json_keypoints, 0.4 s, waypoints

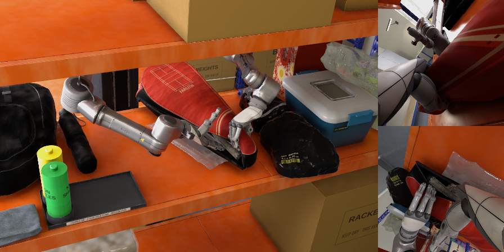R 717 -143 129, 21 94 28, 5 28 -96, 104, tips 8 -14 132, 28 152 109, 4 161 116, -19 156 106. L 785 -115 62, 23 -19 -95, 19 97 -15, 25, tips 13 -18 134, 24 -60 133, 9 -59 139, -11 -73 132. Base. Camera 1613 -1273 1064, -57 61 -55, 70 71 5
{"right": {"points": [691.8, -255.2, 95.0, 714.1, -159.9, 188.0, 720.4, -125.8, 69.2], "thumb": [8.2, -14.0, 131.6], "index": [28.4, 151.8, 108.6], "middle": [3.7, 161.1, 115.5], "ring": [-18.7, 156.0, 105.9]}, "left": {"points": [756.9, -92.0, 176.4, 789.0, -93.0, 58.6, 780.2, -136.8, 65.2], "thumb": [13.2, -18.1, 134.4], "index": [24.3, -59.7, 133.2], "middle": [9.2, -59.2, 139.3], "ring": [-10.5, -73.1, 132.4]}, "base": [0.0, 0.0, 0.000]}

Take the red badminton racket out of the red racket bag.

{"right": {"points": [691.2, -257.8, 85.2, 712.0, -164.4, 180.3, 719.8, -127.9, 62.4], "thumb": [7.8, -14.1, 131.7], "index": [28.4, 156.2, 104.2], "middle": [4.9, 161.9, 114.0], "ring": [-18.7, 156.3, 105.5]}, "left": {"points": [757.3, -89.1, 182.5, 788.3, -100.9, 66.3, 782.6, -129.1, 71.3], "thumb": [16.2, -48.0, 127.4], "index": [23.3, -52.2, 130.5], "middle": [6.0, -43.2, 130.9], "ring": [-10.9, -68.5, 130.7]}, "base": [0.0, -0.1, 0.000]}
